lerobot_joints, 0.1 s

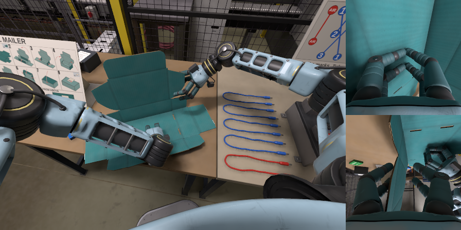R joints 75 57 -86 86 -50 58 18, 533 -161 133, 8 76 -64, -99 11 0, 39, tips 19 -28 131, 19 28 131, -19 28 131, -19 -30 131. L joints 95 -3 -129 108 -138 73 131, 433 -28 12, 66 -1 -75, 75 -1 66, 0, tips 19 10 131, 19 -2 126, -19 -2 126, -19 10 131. Torso joints 676. Base. Camera 122 -21 567, 56 -16 -81, -28 -96 0
{"right_j1.pos": 75.5, "right_j2.pos": 57.1, "right_j3.pos": -85.6, "right_j4.pos": 86.1, "right_j5.pos": -50.0, "right_j6.pos": 57.7, "right_j7.pos": 17.6, "right_grip.pos": 35, "right_thumb_x.pos": 18.6, "right_thumb_y.pos": -27.9, "right_thumb_z.pos": 131.4, "right_index_x.pos": 18.6, "right_index_y.pos": 27.6, "right_index_z.pos": 131.3, "right_middle_x.pos": -18.6, "right_middle_y.pos": 27.5, "right_middle_z.pos": 131.3, "right_ring_x.pos": -18.6, "right_ring_y.pos": -30.5, "right_ring_z.pos": 131.4, "left_j1.pos": 95.4, "left_j2.pos": -2.5, "left_j3.pos": -129.3, "left_j4.pos": 107.8, "left_j5.pos": -138.4, "left_j6.pos": 73.1, "left_j7.pos": 130.8, "left_grip.pos": 0, "left_thumb_x.pos": 18.5, "left_thumb_y.pos": 9.7, "left_thumb_z.pos": 130.8, "left_index_x.pos": 18.6, "left_index_y.pos": -2.3, "left_index_z.pos": 125.8, "left_middle_x.pos": -18.6, "left_middle_y.pos": -2.2, "left_middle_z.pos": 126.0, "left_ring_x.pos": -18.6, "left_ring_y.pos": 10.1, "left_ring_z.pos": 130.9, "t1.pos": 676.4, "forward.pos": 0.0, "left.pos": 0.0, "turn_left.pos": 0.0}

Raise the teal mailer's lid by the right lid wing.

{"right_j1.pos": 75.7, "right_j2.pos": 58.2, "right_j3.pos": -84.9, "right_j4.pos": 81.6, "right_j5.pos": -47.9, "right_j6.pos": 61.9, "right_j7.pos": 18.4, "right_grip.pos": 36, "right_thumb_x.pos": 18.6, "right_thumb_y.pos": -27.8, "right_thumb_z.pos": 131.4, "right_index_x.pos": 18.6, "right_index_y.pos": 27.7, "right_index_z.pos": 131.3, "right_middle_x.pos": -18.6, "right_middle_y.pos": 27.6, "right_middle_z.pos": 131.2, "right_ring_x.pos": -18.6, "right_ring_y.pos": -28.2, "right_ring_z.pos": 131.4, "left_j1.pos": 94.8, "left_j2.pos": -3.1, "left_j3.pos": -129.7, "left_j4.pos": 107.2, "left_j5.pos": -138.9, "left_j6.pos": 73.1, "left_j7.pos": 131.3, "left_grip.pos": 0, "left_thumb_x.pos": 18.5, "left_thumb_y.pos": 7.9, "left_thumb_z.pos": 130.5, "left_index_x.pos": 18.6, "left_index_y.pos": -7.5, "left_index_z.pos": 128.5, "left_middle_x.pos": -18.6, "left_middle_y.pos": -6.9, "left_middle_z.pos": 128.4, "left_ring_x.pos": -18.6, "left_ring_y.pos": 7.0, "left_ring_z.pos": 129.9, "t1.pos": 676.0, "forward.pos": 0.1, "left.pos": 0.1, "turn_left.pos": 0.0}
